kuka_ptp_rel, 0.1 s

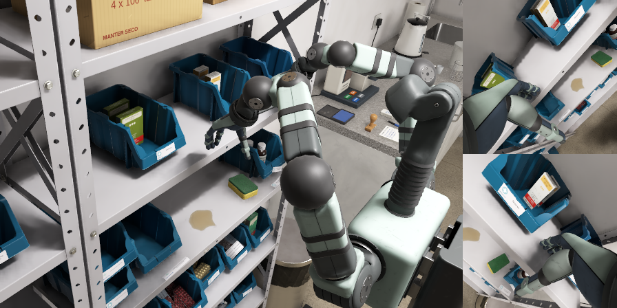R joints 162 25 51 91 67 -31 -28, 501 -174 384, 0 0 -100, 100 0 0, 81, tips 13 -10 103, 18 89 104, 3 90 105, -11 90 102. L joints 166 24 58 92 75 -42 -27, 433 142 405, -13 -5 -99, -99 3 13, 81, tips 13 10 103, 18 -89 104, 3 -89 105, -11 -90 102. Torso joints 758. Camera -72 891 1012, 46 -68 -57, -79 -61 9

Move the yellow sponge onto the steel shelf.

L: PTP_REL {A1 -1.23, A2 -1.34, A3 2.34, A4 1.33, A5 -1.20, A6 0.02, A7 3.96}
